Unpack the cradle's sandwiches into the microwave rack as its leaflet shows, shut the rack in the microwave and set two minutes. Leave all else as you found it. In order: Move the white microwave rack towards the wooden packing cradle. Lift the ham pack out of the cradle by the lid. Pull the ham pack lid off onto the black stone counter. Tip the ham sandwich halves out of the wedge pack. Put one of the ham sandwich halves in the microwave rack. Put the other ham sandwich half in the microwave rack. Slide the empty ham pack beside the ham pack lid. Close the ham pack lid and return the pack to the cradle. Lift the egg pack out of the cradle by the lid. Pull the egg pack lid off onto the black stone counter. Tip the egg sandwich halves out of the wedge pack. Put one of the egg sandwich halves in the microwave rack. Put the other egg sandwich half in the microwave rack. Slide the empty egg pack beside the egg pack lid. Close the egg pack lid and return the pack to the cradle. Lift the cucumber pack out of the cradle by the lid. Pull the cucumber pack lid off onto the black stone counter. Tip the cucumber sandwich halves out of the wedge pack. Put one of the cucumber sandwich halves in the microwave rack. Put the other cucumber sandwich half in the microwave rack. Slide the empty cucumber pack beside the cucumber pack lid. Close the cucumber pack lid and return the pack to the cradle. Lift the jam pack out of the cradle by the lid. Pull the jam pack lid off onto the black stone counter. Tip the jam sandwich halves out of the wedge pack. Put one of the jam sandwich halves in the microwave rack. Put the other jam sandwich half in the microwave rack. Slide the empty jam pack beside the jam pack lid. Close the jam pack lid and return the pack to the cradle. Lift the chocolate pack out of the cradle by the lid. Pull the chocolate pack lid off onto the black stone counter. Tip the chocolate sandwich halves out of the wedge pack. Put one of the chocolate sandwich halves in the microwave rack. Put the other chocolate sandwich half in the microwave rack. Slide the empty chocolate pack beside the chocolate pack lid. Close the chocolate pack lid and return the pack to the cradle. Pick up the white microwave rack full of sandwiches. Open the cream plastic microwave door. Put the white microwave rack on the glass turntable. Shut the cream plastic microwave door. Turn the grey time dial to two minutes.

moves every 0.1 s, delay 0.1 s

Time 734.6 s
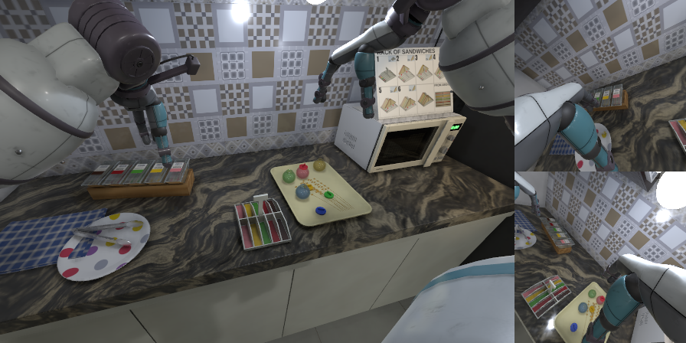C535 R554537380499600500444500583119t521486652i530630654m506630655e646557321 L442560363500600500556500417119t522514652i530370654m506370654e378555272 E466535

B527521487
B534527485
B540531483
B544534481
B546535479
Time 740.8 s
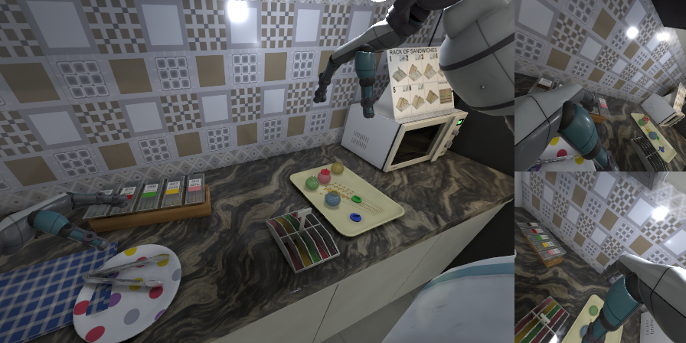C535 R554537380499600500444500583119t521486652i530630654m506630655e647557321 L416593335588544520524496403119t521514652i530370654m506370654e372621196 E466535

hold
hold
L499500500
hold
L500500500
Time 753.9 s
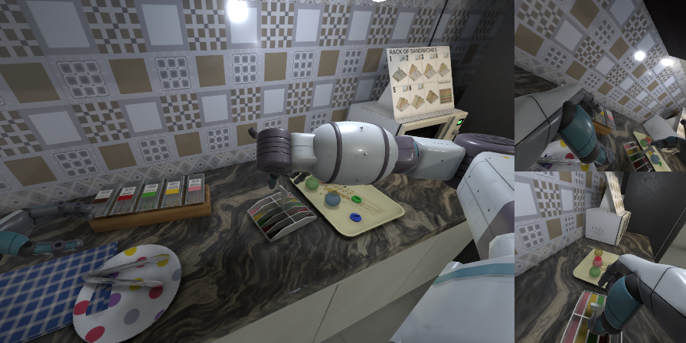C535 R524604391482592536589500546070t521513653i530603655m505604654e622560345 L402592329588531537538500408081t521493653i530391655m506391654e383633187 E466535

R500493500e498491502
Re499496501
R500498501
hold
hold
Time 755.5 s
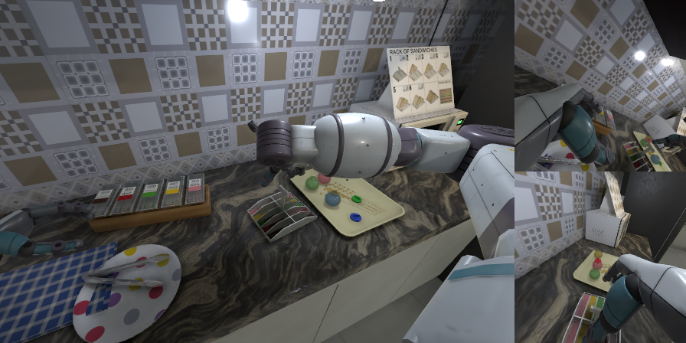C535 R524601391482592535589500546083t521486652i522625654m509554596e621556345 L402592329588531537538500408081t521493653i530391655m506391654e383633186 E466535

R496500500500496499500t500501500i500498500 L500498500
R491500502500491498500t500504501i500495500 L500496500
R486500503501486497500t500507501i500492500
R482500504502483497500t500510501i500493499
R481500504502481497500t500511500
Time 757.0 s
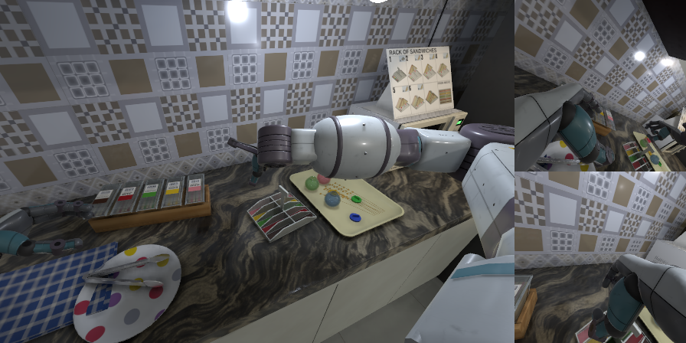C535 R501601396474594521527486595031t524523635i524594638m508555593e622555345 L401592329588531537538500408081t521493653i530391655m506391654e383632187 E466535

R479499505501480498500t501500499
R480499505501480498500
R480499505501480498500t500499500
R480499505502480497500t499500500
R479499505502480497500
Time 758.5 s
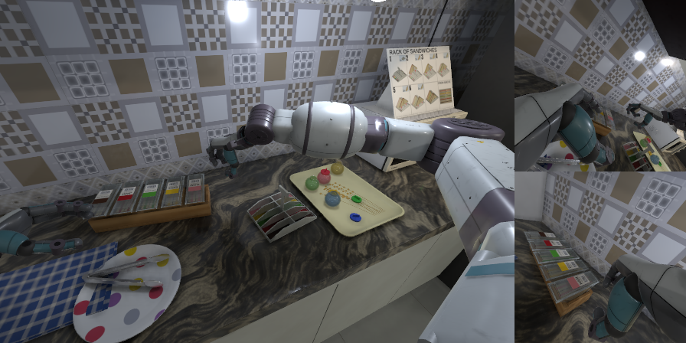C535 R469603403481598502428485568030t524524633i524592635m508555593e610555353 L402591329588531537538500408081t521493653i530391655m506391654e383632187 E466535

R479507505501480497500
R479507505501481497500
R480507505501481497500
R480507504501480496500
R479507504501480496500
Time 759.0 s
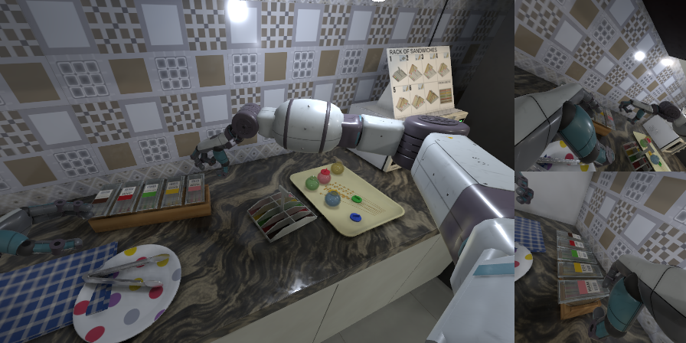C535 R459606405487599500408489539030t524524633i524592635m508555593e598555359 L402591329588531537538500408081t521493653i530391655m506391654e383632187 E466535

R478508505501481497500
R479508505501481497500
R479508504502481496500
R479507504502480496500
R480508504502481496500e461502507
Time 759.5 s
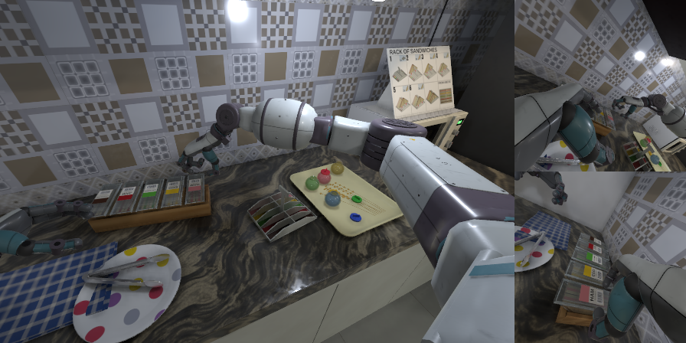C535 R449610407494600498400494504030t524524633i524592635m508555593e581559364 L402591329588531537538500408081t521493653i530391655m506391654e383632187 E466535

R484506504501485497500
R488503502501489498500
R494503501500494498500
R497501501501497499500
hold
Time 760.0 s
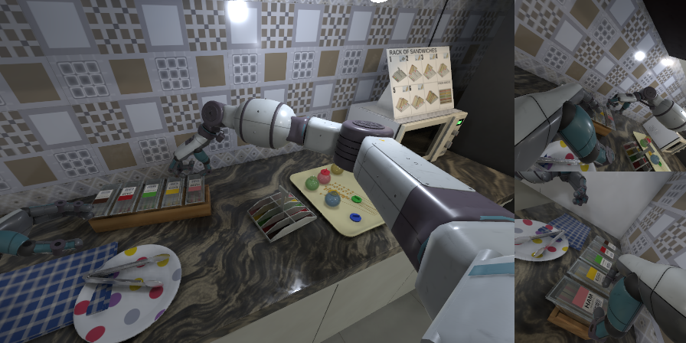C535 R441613409499600499402499480030t524524633i524592635m508555593e566561366 L402592329588531537538500408081t521493653i530391655m506391654e383632187 E466535

R500500500500500500500
hold
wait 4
R501500500
hold
hold
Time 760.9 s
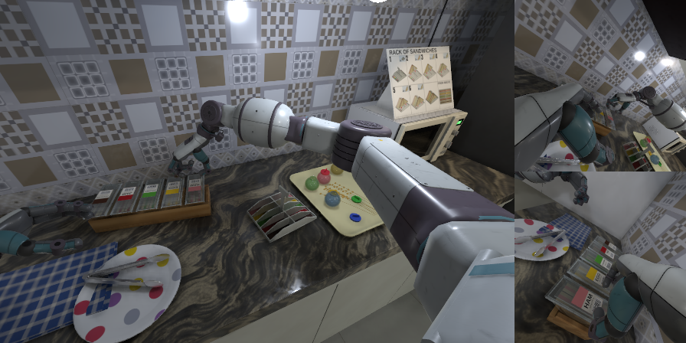C535 R441613409500600500402500479030t524524633i524592635m508555593e565561366 L401591329588531537538500408081t521493653i530391655m506391654e383632187 E466535

hold
Re500505500
Re498514499
Re497522497
Re495524496
Re494525495
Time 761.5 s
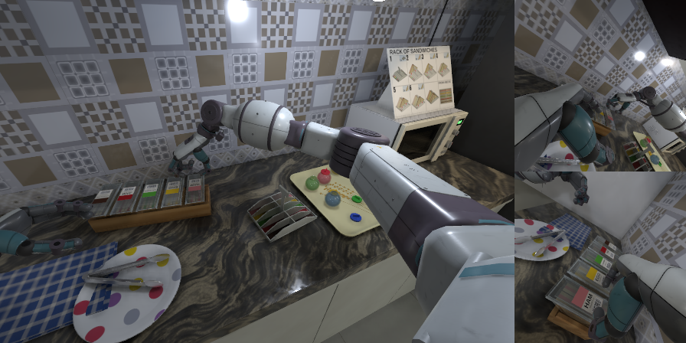C535 R441613409499600500402499479030t524524633i524592635m508555593e565565366 L402591329588531537538500408081t521493653i530391655m506391654e383632187 E466535

Re493526495
Re492525494
Re491525494
Re492520495
R500501500
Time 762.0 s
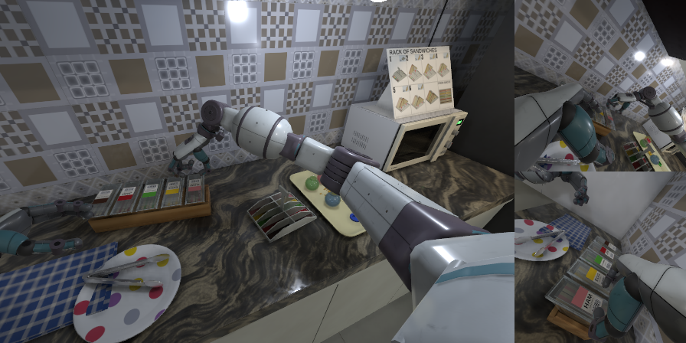C535 R441613409499600499402499479030t524524633i524592635m508555593e562578363 L401591329588531537538500408081t521493653i530391655m506391654e383632187 E466535

hold
hold
hold
hold
R503505493
R506511487
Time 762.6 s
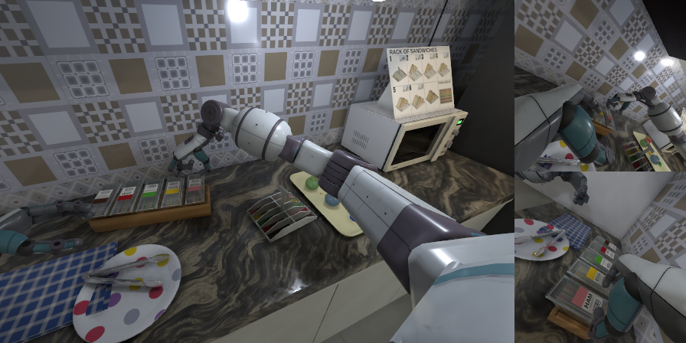C535 R441613409500600500402500479030t524524633i524592635m508555593e561581362 L402591329588531537538500408081t521493653i530391655m506391654e383632187 E466535

R507515486
R505513490
R502513494500500500500
R501513498
R500511500
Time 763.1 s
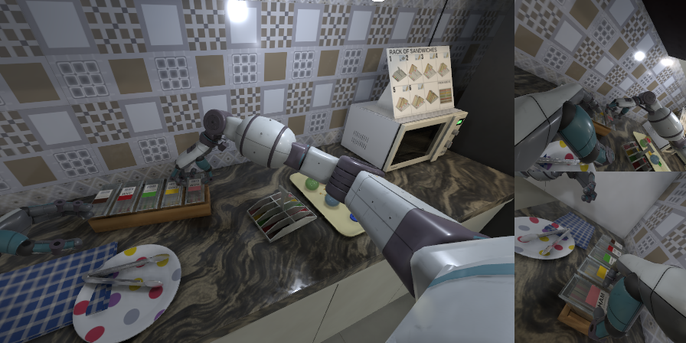C535 R444619404500600500402500479030t524524633i524592635m508555593e565585360 L402591329588531537538500408081t521493653i530391655m506391654e383632187 E466535

R500509500
R500506500
hold
hold
Ri500500501
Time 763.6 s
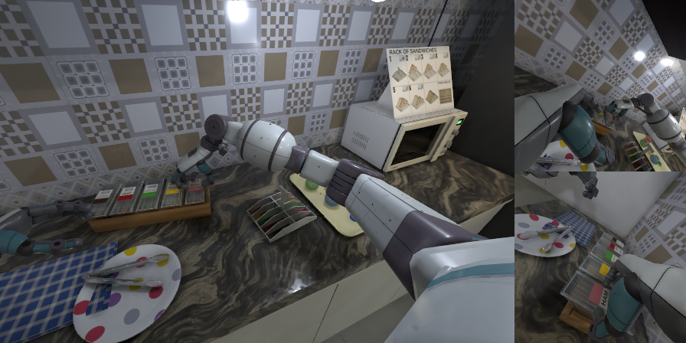C535 R444622404499600500402499479030t524524633i524593635m508555593e566586360 L402591329588531537538500408081t521493653i530391655m506391654e383632187 E466535

hold
R500505500
R500506500
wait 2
Rt500503500
Rt500505500i500501500
hold
Rt500502500i500496499
Rt501509498i502488497m500500496
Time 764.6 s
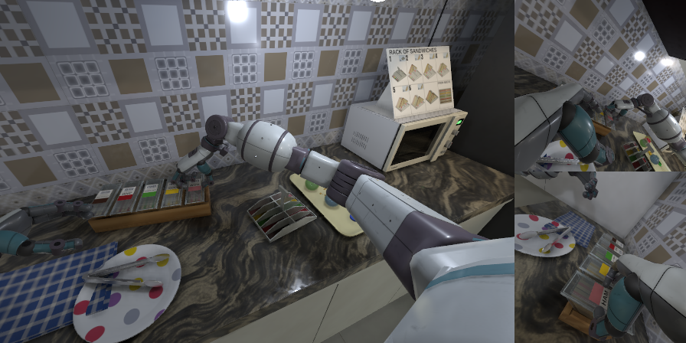C535 R444622404498600500402498479027t524526633i524593635m508555593e566587360 L402591329588531537538500408081t521493653i530391655m506391654e383632187 E466535

Rt502517496i503480494
Rt502519494i503480493m500500496
Rt502521493i503480493m500500496
Rm500500496
Rm500500496
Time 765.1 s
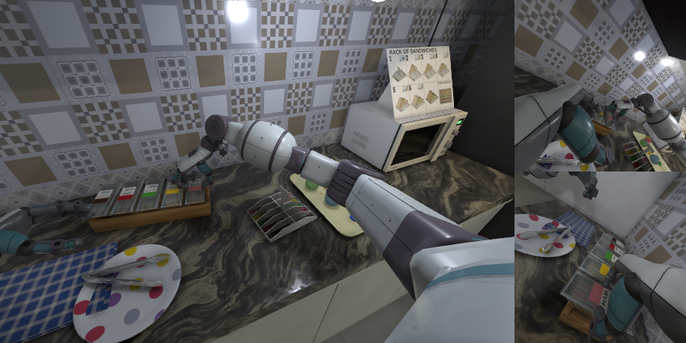C535 R444622404498600500402498479026t524526634i525590634m509555588e566586360 L402591329588531537538500408081t521493653i530391655m506391654e383632187 E466535

Rm500500496
hold
Rm500500496
R500503500
R500498500499500498500m500501497
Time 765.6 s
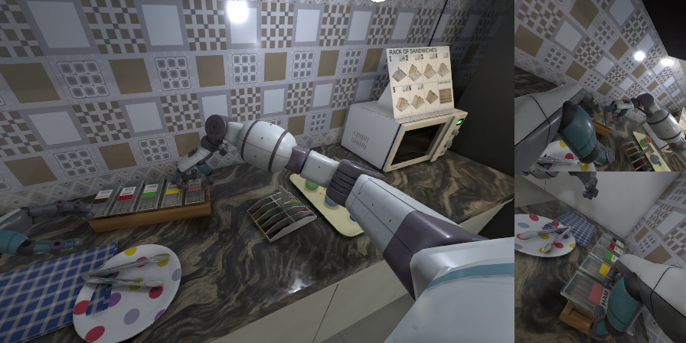C535 R444622404498600500402498479026t524527634i525591634m509555582e566586360 L402591329588531537538500408081t521493653i530391655m506391654e383632187 E466535

R500490500
R500482500498499498500
R500474500
R500468500
R500463500
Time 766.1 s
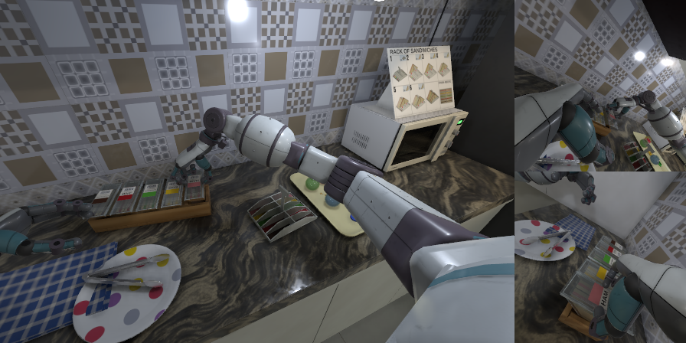C535 R444616403500600497402500479026t524527634i525590634m509556579e564584361 L402591329588531537538500408081t521493653i530391655m506391654e383632187 E466535

R500461500
R500460499500501500500e497481506
R499459498500502500500e499480506
R500464492499506500500e505484504
R500476483499512500500
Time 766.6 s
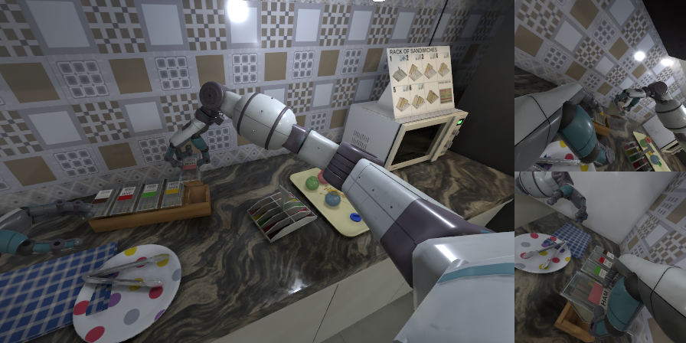C535 R444596403500600498402500480026t524527634i525590634m509556579e563575363 L402591329588531537538500408081t521493653i530391655m506391654e383632187 E466535

R501487477499517500500
R502494475499520500500
R502498474499520501500
R501499474499520501500
R501499474499520501500
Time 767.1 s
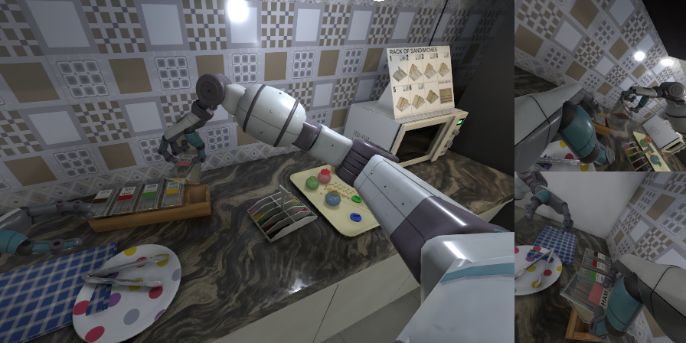C535 R444589392499600496400500509026t524527634i525590634m509556579e572573363 L402591329588531537538500408081t521493653i530391655m506391654e383632187 E466535

R501498474499520501500
R501499473499519501500
R502500473499519500500
R503502473499519500500
R504504473500520500500
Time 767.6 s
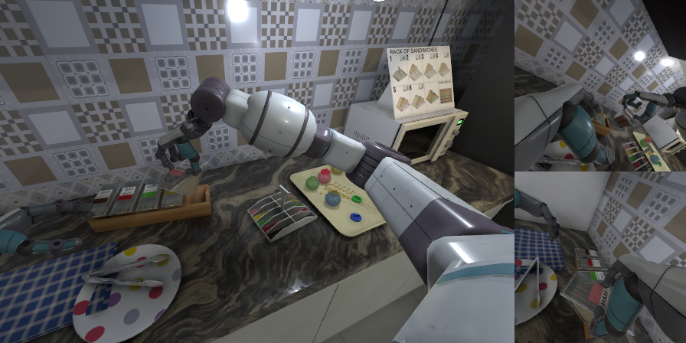C535 R445589379497600495410499543026t524527634i525590634m509556579e578574361 L402591329588531537538500408081t521493653i530391655m506391654e383632187 E466535

R505506472500520500500 L504503502500500499500
R505506472499520500500e497502500 L510507504501500497500
R506507472499520500500e494502500 L520513508503500494500
R507508472499519500500 L529519512504500491500
R507509473499518500500 L535524515504500489500
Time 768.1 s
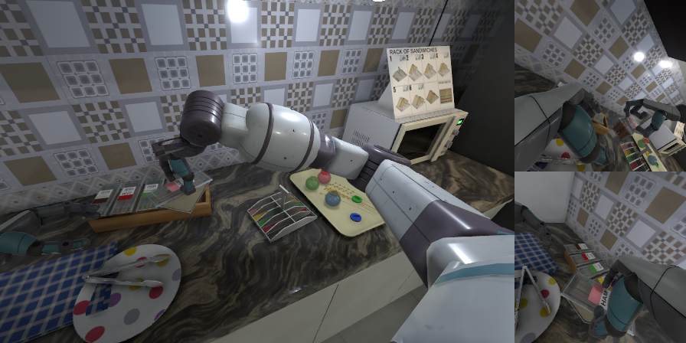C535 R447592365494600496431499572026t524527634i525590634m509556579e578576361 L405593331589526537538500408081t521493653i530391655m506391654e387636187 E466535

R506508476499517499500 L537525516505500488500
R505506479499515499500 L532521514504500490500
R504505482499513499500 L523516510503500493500
R503505486500510499500 L513509506502499496500
R502504490500507499500 L507506503501499497500e514508502
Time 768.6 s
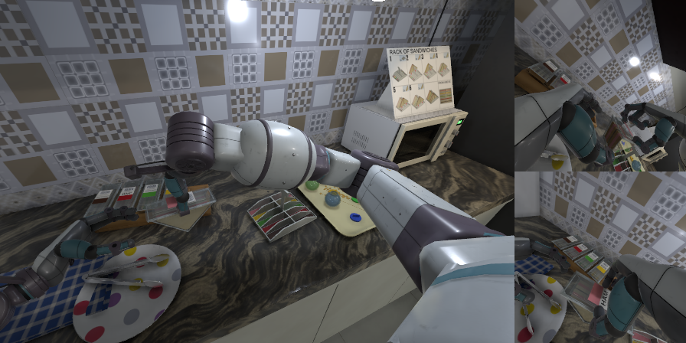C535 R450595353492600496454499589026t524527634i525590634m509556579e572580361 L422603338592508538538500407081t521493653i530391655m506391654e403648191 E466535

R501502493500504499500 L504503501
hold
hold
hold
hold
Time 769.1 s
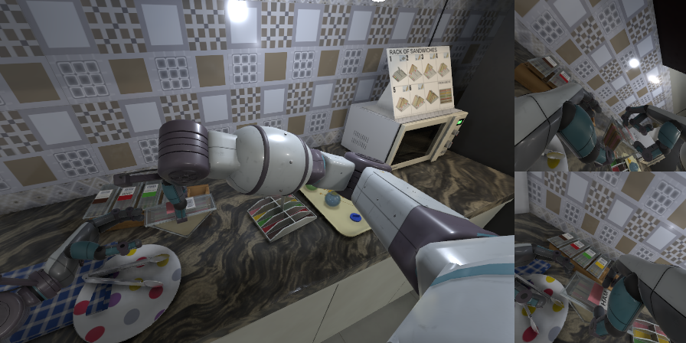C535 R451596350492600497461499592026t524527634i525590634m509556579e569581361 L424605339592505539539500408081t522493653i530391655m506391654e407650191 E466535

L508501502
Rt502521492i503480494m500500499 L518502505
L527502509
L532502512501500500500
L533502513
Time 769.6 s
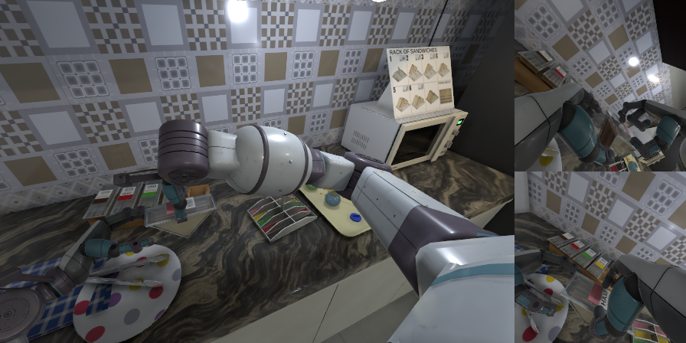C535 R451596350492600497461500592026t524527634i525590636m509556578e569581361 L432605341592505539539500408081t522493653i530391655m506391654e410651193 E466535

L531503513
L524501511
L518501508
L511500504
L507501502
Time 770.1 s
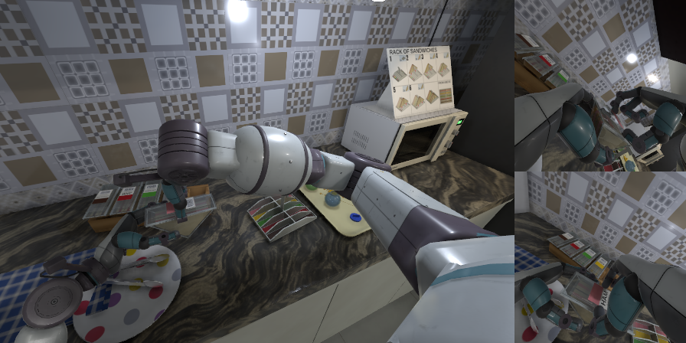C535 R451596350492600497461500592026t524527634i525590636m509556578e569581361 L445606346592505539539501408081t522493653i530391655m506391654e416654198 E466535

L503500501
hold
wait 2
Lt500497500i500503500m500503500
Lt500495500i500504500m500505500
Li500504500m500505500
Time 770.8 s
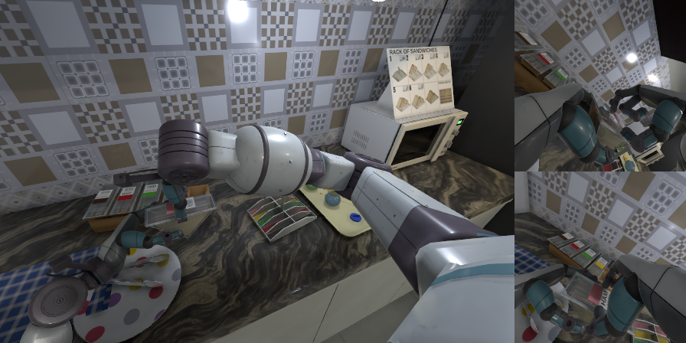C535 R451596350492600497461500592026t524527634i525590636m509556578e569581361 L446606347592505539539501408079t522492653i530392655m506392654e417654198 E466535

Lt500496500i500504500m500505500
Lt500496500i500505500m500505500
Lt500496500m500505500
Lt500496500i500505500m500505500
Lt500496500i500505500m500505500
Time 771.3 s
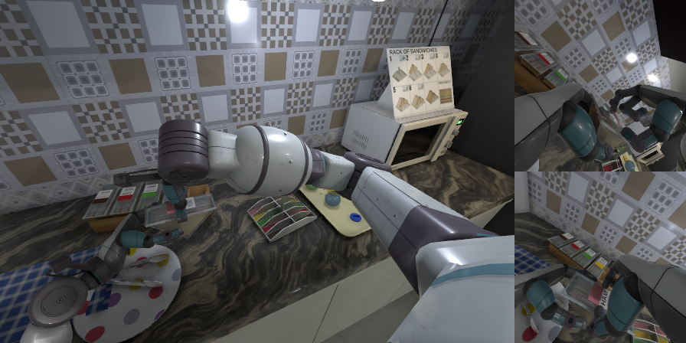C535 R451596350492600497461500592026t524527634i525590636m509556578e569581361 L446606347592505539539501408065t522485653i530399655m506400655e417654198 E466535

Lt500496500i500505500m500505500
Lt500496500i500505500m500505500
Lt500496500i500501500m500501500
Lt500496500m500499500
Lt500494499i500505499m500503499
Lt501480497i500515498m500509498
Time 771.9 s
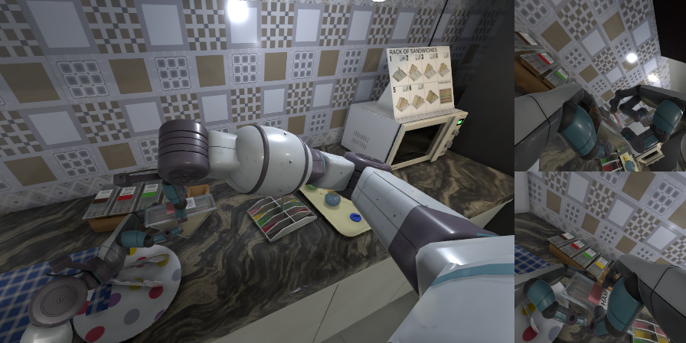C535 R451596350492600497461500592026t524527634i525590636m509556578e569581361 L446606347592505539539501408056t522480653i530403655m506404655e417654198 E466535

Lt502467492i500524495m500514496
Lt503463490i500526494m500514496
Lt503462490i500527494m500515497
hold
R500498500
R500494500 Lm500515496
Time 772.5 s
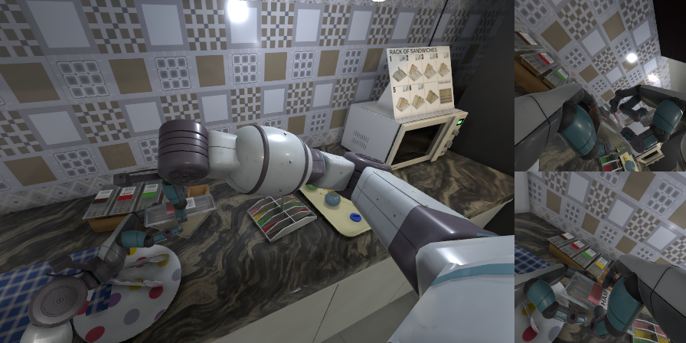C535 R451596350492600497461500592026t524527634i525590636m509556578e569581361 L446606347592505539539501408051t522478653i530406655m506406655e417654198 E466535

R501489501
R504486502
R509483505e508487503 L499500500499500502500
R517478510 L499500500497500506500
R522478522 L498499499495500511500
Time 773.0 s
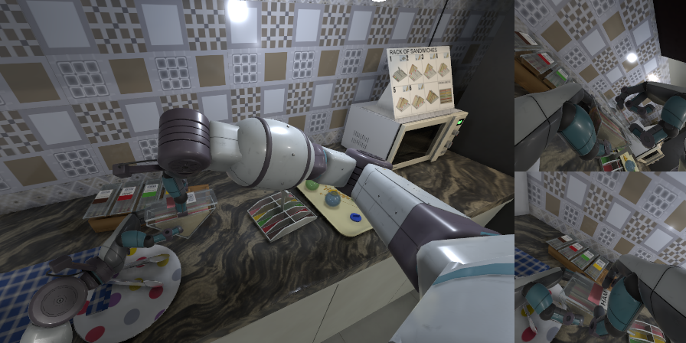C535 R452591351492600497461500592026t524527634i525590636m509556578e570578362 L446607347592506539539500408051t522479653i530407655m506407655e416654198 E466535

R523486536499501501500 L498500498494501515500
R522495547499502501500 L497500499493501517500
R520499551499502502500 L497499499492500518500
R519500553499502502500e533493492 L497499499492500518500
R520501552499502502500e530492492 L497500499492500519500
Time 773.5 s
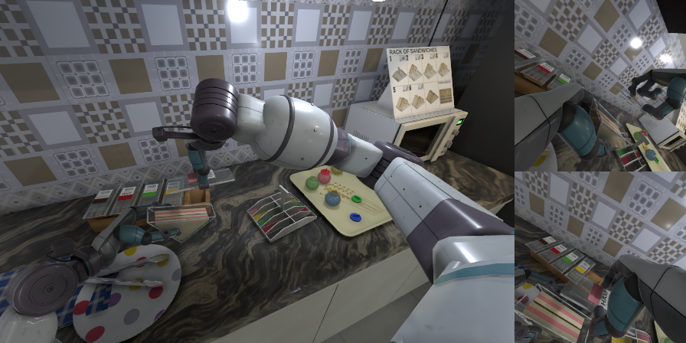C535 R463585369491599496462500593026t524527634i525590636m509556578e585573360 L444608346587533536538500408051t522479653i530407655m506407655e404647202 E466535

R521500552500502502500 L497500499492501519500
R520500552500502503500 L498500499492501518500
R519502552 L499500499493501516500
R519506551500502502500 L499500500494500512500
R518516547 L499500500496500508500
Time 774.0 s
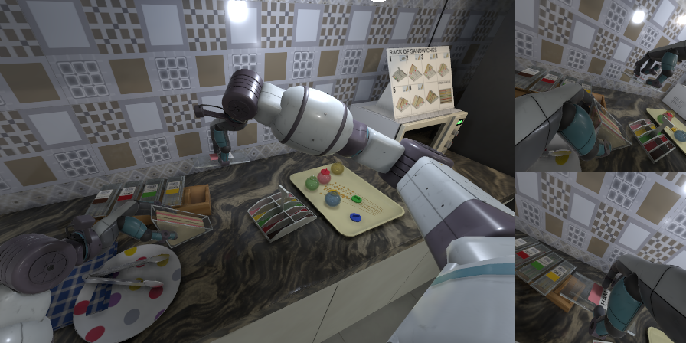C535 R473585396487599494465501594026t524527634i525590636m509556578e597570356 L442609345573562529538500407051t522479653i530407655m506407655e392638210 E466535

R515528539501502500500e511504494 L499499499498500505500
R510540528e508508494 L500500499
R505547516502501498500e505512494
R502552507502501497500e503515495
R501553502502501497500
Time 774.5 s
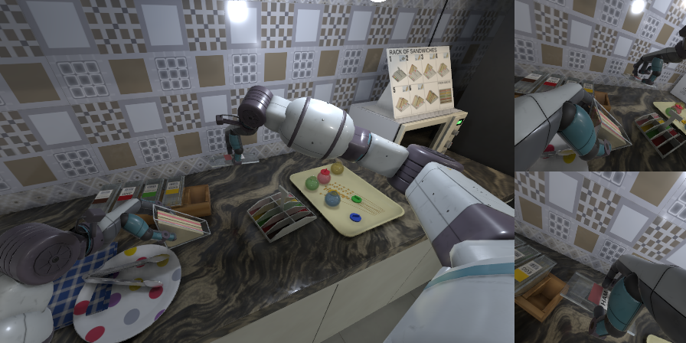C535 R480600414488599495467501594026t524527634i525590636m509556578e602574353 L442610345567569527538499407051t522479653i530407655m506407655e390635212 E466535

R500553501502500497500
R500552500502500497500
R500552501501500497500
R500553501501501497500e496516496
R501549501502501497500e496514496
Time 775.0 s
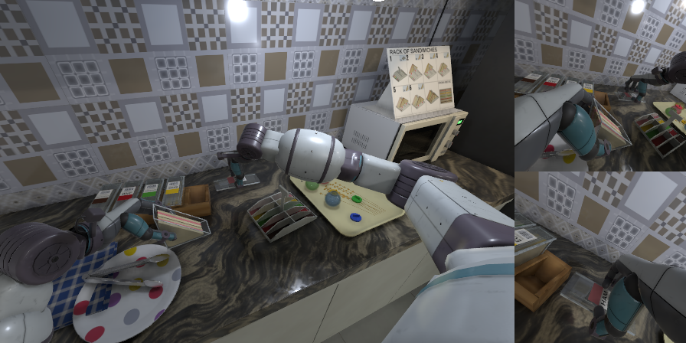C535 R481626415494600497468501595026t524527634i525590636m509556578e601582351 L442610345567569527538499407051t522479653i530407655m506407655e390635212 E466535

R501541501502500497500e496513496
R500530500e497511497
R500521499e498507498
R501512500
hold
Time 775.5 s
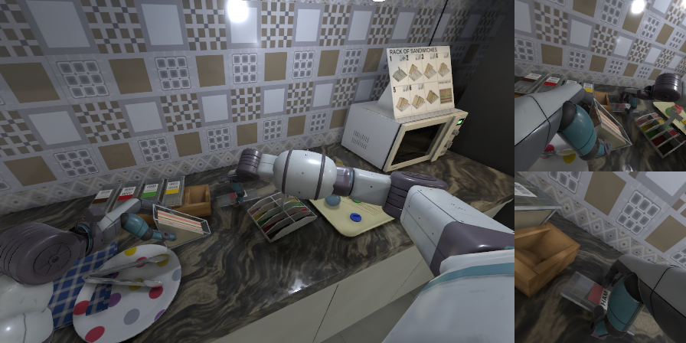C535 R481645416498600499468500595026t524526634i525590635m509556578e599588349 L442610345567569527538499407051t522479653i530407655m506407655e390635212 E466535

hold
hold
hold
hold
hold
L500499502
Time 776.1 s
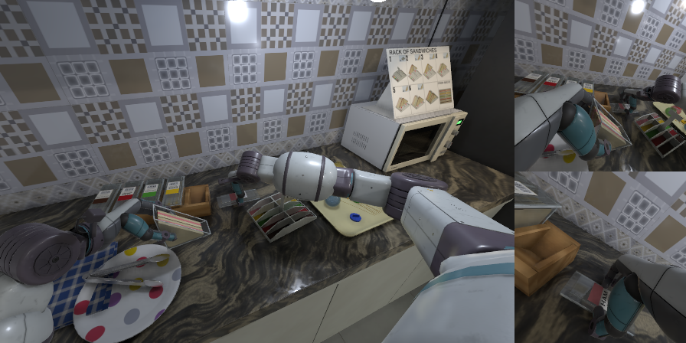C535 R481646416497600500468499595026t525526634i525590635m509556578e600588349 L442610345567569527538499407051t522479653i530407655m506407655e390636212 E466535

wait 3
R500505500t500517494i502485495
Rt500506499i501495499
Rt500499500i500500501
Ri500501500
Rt500499500i500501500
